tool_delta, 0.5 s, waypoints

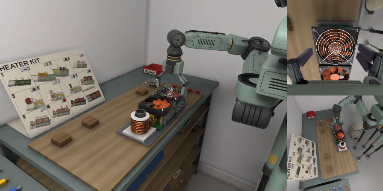R 145 400 926, 0 100 1, 85 1 -53, 120. Base. Camera 514, 2 42 91, 100 -4 0

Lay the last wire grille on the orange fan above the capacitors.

R613395494500500500500 B500500500
